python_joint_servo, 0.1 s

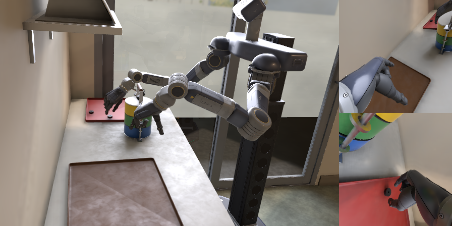R joints 45 49 -56 74 41 -60 -38, 640 -302 46, 26 -31 -91, 78 63 0, 25, tips 15 19 124, 15 74 125, 6 43 75, -10 40 66, -21 39 59. L joints 51 77 -61 71 86 -78 -13, 590 268 203, -9 -15 -98, -86 50 0, 72, tips 15 12 123, 15 -106 124, 6 -43 75, -10 -41 66, -21 -39 60. Torso joints 563. Base. Camera 875 1299 706, -31 -87 -37, -95 30 9
right.servo_j([0.793, 0.854, -0.969, 1.293, 0.717, -1.047, -0.665])
right.gripper.move(0.025)
right.move_thumb(0.015, 0.019, 0.124)
right.move_index(0.015, 0.074, 0.125)
right.move_middle(0.006, 0.043, 0.075)
right.move_ring(-0.010, 0.040, 0.066)
right.move_little(-0.021, 0.039, 0.059)
left.servo_j([0.888, 1.348, -1.072, 1.240, 1.499, -1.368, -0.220])
left.gripper.move(0.072)
left.move_thumb(0.015, 0.012, 0.123)
left.move_index(0.015, -0.106, 0.124)
left.move_middle(0.006, -0.043, 0.075)
left.move_ring(-0.010, -0.041, 0.066)
left.move_little(-0.021, -0.039, 0.060)
torso.move(0.563)
base.move(0.000, 0.000, 0.000)

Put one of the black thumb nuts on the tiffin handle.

right.servo_j([0.791, 0.824, -0.976, 1.263, 0.704, -1.004, -0.687])
right.gripper.move(0.021)
right.move_thumb(0.015, 0.023, 0.124)
right.move_index(0.015, 0.071, 0.125)
right.move_ring(-0.010, 0.040, 0.067)
left.move_index(0.015, -0.105, 0.124)
left.move_middle(0.006, -0.044, 0.075)
left.move_ring(-0.010, -0.040, 0.066)
left.move_little(-0.021, -0.039, 0.059)
